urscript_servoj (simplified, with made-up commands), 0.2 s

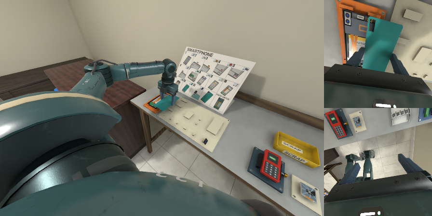R joints 113 77 -81 119 -69 114 -133, 330 -340 259, 0 0 -100, 0 -100 0, 110. L joints 78 60 -83 86 85 -86 26, 498 379 42, 0 -1 -100, 1 -100 1, 75. Torso joints 350. Base. Camera 91 56 459, 54 49 -68, 67 -74 0
right: servoj([1.9684, 1.3405, -1.4199, 2.0776, -1.2070, 1.9869, -2.3193])
right: rq_move(0)
left: servoj([1.3682, 1.0539, -1.4455, 1.4931, 1.4800, -1.5075, 0.4460])
left: rq_move(80)
set_torso([0.350])
set_base([0.000, 0.000, 0.0000])

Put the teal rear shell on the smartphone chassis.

left: servoj([1.3638, 1.0675, -1.4424, 1.4792, 1.4790, -1.5051, 0.4191])
left: rq_move(86)
set_base([0.000, 0.000, -0.0001])
